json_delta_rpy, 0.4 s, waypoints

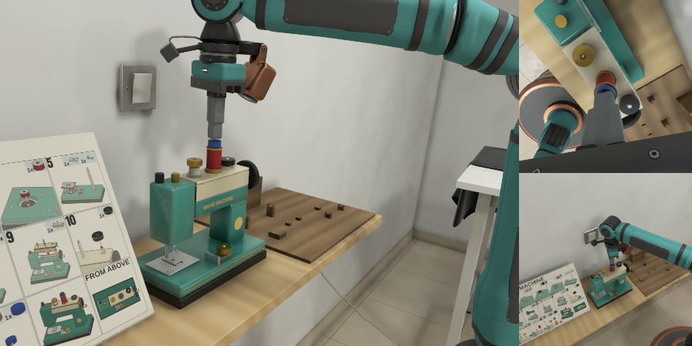R 532 304 264, 0 0 -100, 97 -25 0, 0. Base. Camera -19 846 405, 61 -75 -27, -76 -65 7

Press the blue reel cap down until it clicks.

{"arm": {"position": {"x": 0.0, "y": -0.8, "z": -13.8}, "rotation": {"roll": 0.1, "pitch": 0.0, "yaw": 0.0}}, "base": {"forward": 0.0, "left": 0.1, "turn_left": 0.0}}
